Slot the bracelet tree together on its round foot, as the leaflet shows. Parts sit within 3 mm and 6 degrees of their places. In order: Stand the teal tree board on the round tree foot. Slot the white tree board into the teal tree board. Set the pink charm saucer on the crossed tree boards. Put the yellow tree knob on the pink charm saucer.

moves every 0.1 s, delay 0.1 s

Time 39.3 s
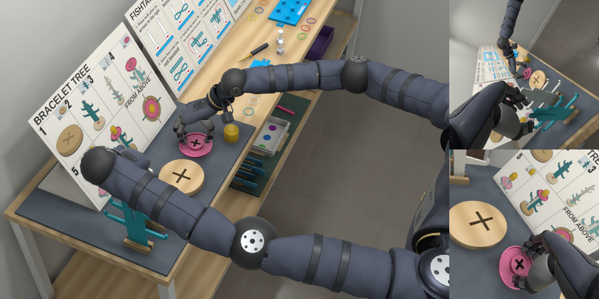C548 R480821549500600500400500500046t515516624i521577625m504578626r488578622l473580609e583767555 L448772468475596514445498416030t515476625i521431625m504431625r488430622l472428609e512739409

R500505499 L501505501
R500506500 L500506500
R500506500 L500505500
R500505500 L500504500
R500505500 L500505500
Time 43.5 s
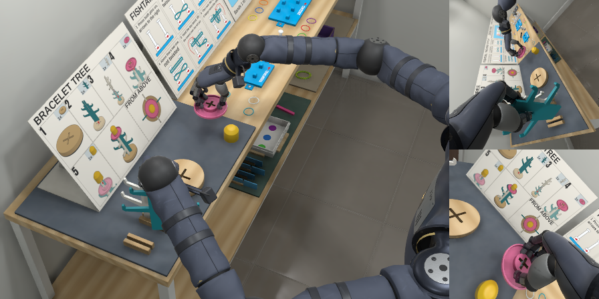C548 R490803566500600500401500515034t515523624i521572625m504573625r488566622l472567609e594760564 L466771462470595503483498402000t517459624i520444625m504447625r487451621l472448609e512751375

L528487520500482499500
L526491530500482500500
L523496536500482500500t501464479i500524488r501504498e495488527
L520498538500482500500e496488533
L517500539500482499500e497490541
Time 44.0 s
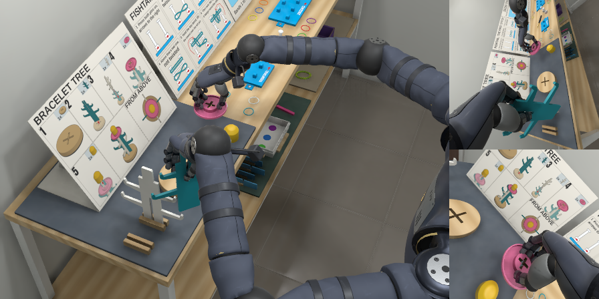C548 R490803565500600500401500515034t515523624i522571625m504573625r488566622l472567609e594760564 L480765474471596493517498402000t517459624i520444625m503447624r487451621l472448609e511746381

L515501540500482499500e500491544
Re500499501 L509504541500482500500e503491545
L502507541500482501500t500464479
Rt503530490i498481495 L494509539501482501500
Rt503528491i498482496 L486514535500482500500
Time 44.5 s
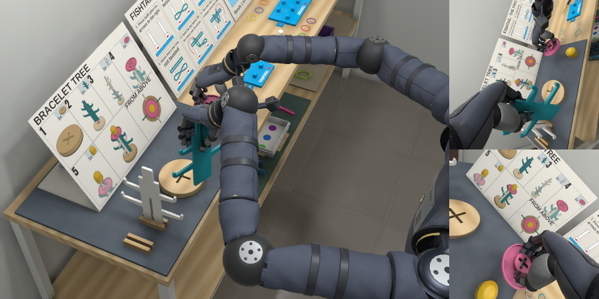C548 R490802566500600501401500515034t515523624i522571625m504573625r488566622l472567609e594759565 L486766496476596483550497413000t517459624i521444625m503447624r487451621l472448609e511741405

L479515533500482500500
L476516531500482501500
Rt503527492i499483495 L477519528500483501500e522497543
Rt503526492m500491497 L478521526501484501500t499464479r501505498e526496545
Rt503525493i499484496 L483522518501488501500e523502535
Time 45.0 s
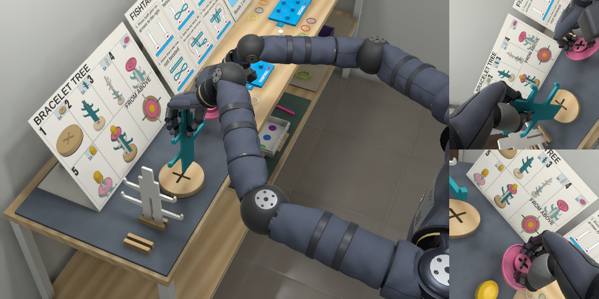C548 R490803565500600501401500515034t515523624i521572626m504573625r488566622l472567609e594759565 L476775514484596476576497435000t516459624i521444625m503447624r487451621l472448609e520740431

L491524509
L496518503
Rt502524493 L498508500
hold
Lt498464479r501504498
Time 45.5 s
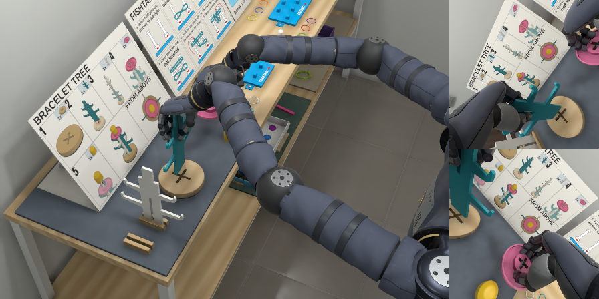C548 R490803565500600501401500515034t515523624i521572626m503572625r488566622l472567609e594759565 L471785519486596475583498444000t516459624i521444625m503447625r487451622l472448609e527743442

hold
L500504498499502500500
L500512497498506499500
L500512497499507498500
L500505498
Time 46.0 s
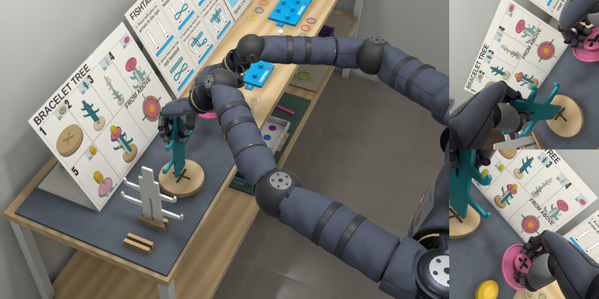C548 R490803565500600500401500515034t515523624i521572626m503572625r488566622l472567609e594759565 L471788518485595474580496440000t516459624i521444625m503447625r487450622l472448609e526744441

hold
Rt501525493 Lt497464480m502509496r501505497
hold
L500500500
L500501500t497464479r502507497
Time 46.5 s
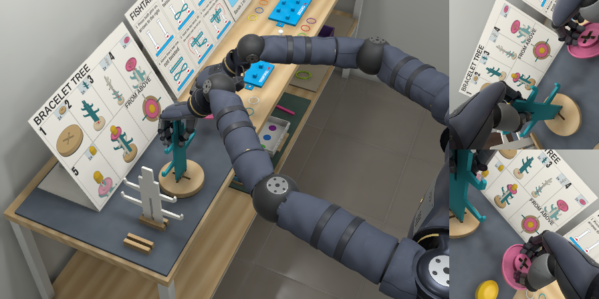C548 R490803565500600500401500515034t515523624i521572626m503573625r488566622l472567609e594759565 L471789518485596474578496438000t516460624i521444625m504447625r487450621l472448609e525745439

L501503500
L501504500
L500505499
L500505499
L500505500
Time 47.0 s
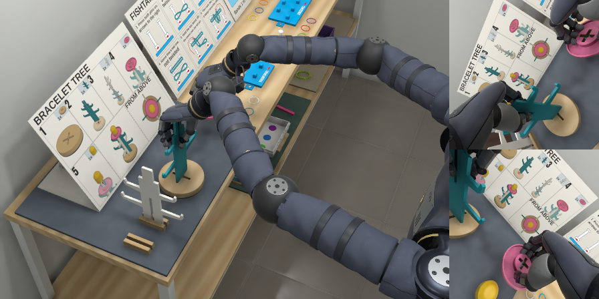C548 R490803565500600500401500515034t514523624i521571626m503573625r488566622l472567609e594759565 L471791518485596474578495438000t516460624i521444625m505447625r488450622l472448609e525746439

L500505500
L500505500
L500505500
L500505500
L501504500
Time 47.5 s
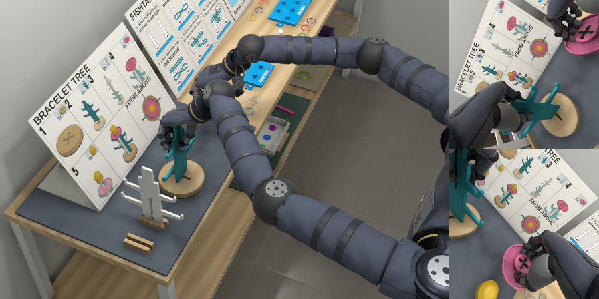C548 R490803565500600500401500515034t514523624i521571626m503573625r488566622l472567609e594759565 L471794518485596474578495438000t516460624i521444625m505447625r488451622l472448609e525748439

hold
L500501499
hold
Lt498469484i498521490m500507496r501505497
L500502500t498486495i499509497m500503499r500502499
Lt500501500i499500500m500499500r500499500
L500503500t499502500i499498500m500498500r500498500l500498500
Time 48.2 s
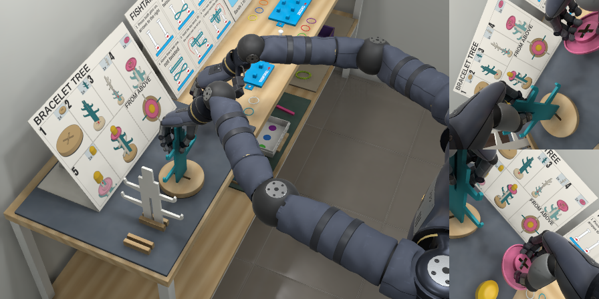C548 R490803565500600501401500515034t514523624i521571626m503573625r488566622l472567609e594759565 L471794518485596475578496438000t516461624i522444626m504447625r488451621l472448609e525748439

Lt499503500i500497500m500497500r500497500l500496500
Lt499503500i500496500m500496500r500496500l500495500
L500500499t499510500i500490500m500489501r500483501l500488500
L500488499t500512500m500488500r500485500l500485500
L500473500t500509500
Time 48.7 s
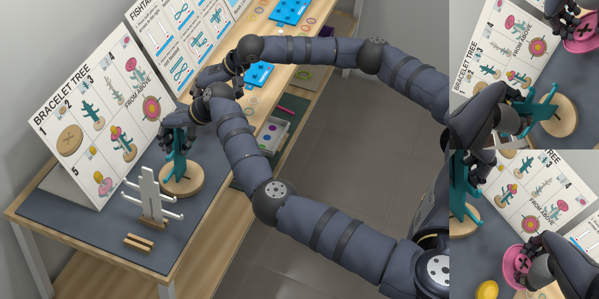C548 R490803565500600500401500515034t514523624i521571626m503573625r488566622l472567609e594759565 L471795518485596474578495438016t515468625i521436626m504439626r487440622l472439609e525748439

L500461499499502502500r500495499l501493500
L501455498498505505500
L501457494497511511500e490474481
L501464489495517517500e483477470
L505475480495519519500e479483456
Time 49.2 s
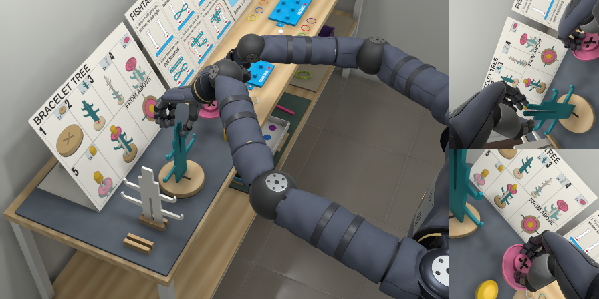C548 R490803566500600500401500515034t514523624i521571626m503573625r488566622l472567609e594759565 L471773516470592474570502429028t515475625i521432626m504432625r488431621l473429609e523738435

L509485472495520519500e478489449
L513497467494520519500
R500499500 L515507465494520520500
R500492500 L516513464494521520500
R500480500 L516515464494521520500
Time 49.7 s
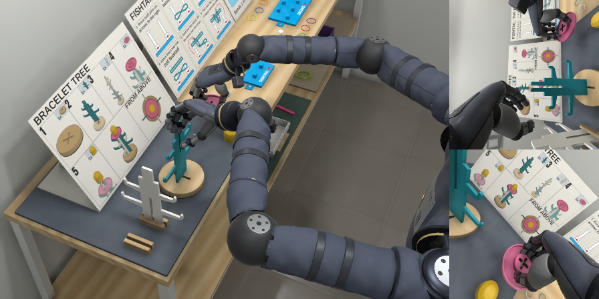C548 R490803565500600500401500515034t514523624i521571626m503573625r488566622l472567609e594759565 L476769500429569485534514407028t515475625i521432626m504432625r488431621l473429609e512733408

R500471500 L516515464494521520500
R501468500 L516514464494520520500
R501468499 L513517465494520520500
R500467500 L509522466494521520500e508515449
R500468500e495483499 L501528471494521520500
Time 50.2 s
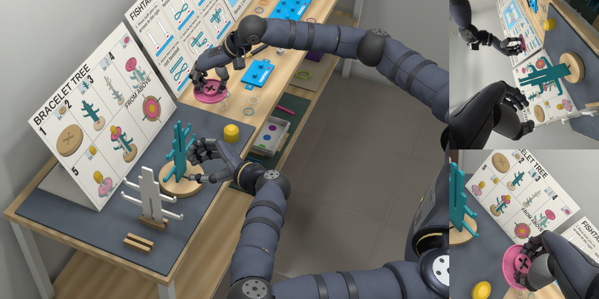C548 R490787565500600500401500515034t514523624i521571626m503573625r488566622l472567609e593753565 L483776482407536512490507401028t515475625i521432626m504432625r488431621l473429609e511739378

R500468500 L494533478494521520500
R500468500 L488535485494520520500
R500469500 L485536490494520520500
R500470501 L481529496495516515500
R500472500 L478519503497509508500
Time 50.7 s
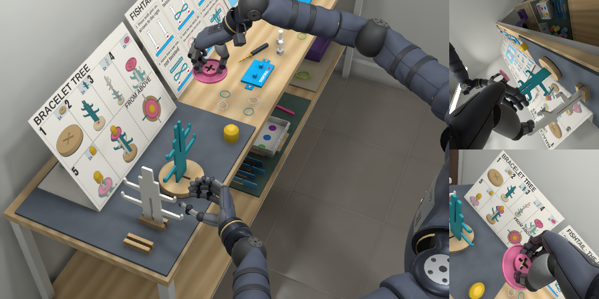C548 R490769565500600500401500515034t514523624i521571626m503573625r488566622l472567609e591745564 L479792474411505545455486412028t515475625i521432626m504432625r488431621l473429609e518754358

R500480500 L482509505499503504500
R501492501 L492503503
hold
hold
L500500501t500498500i500502500
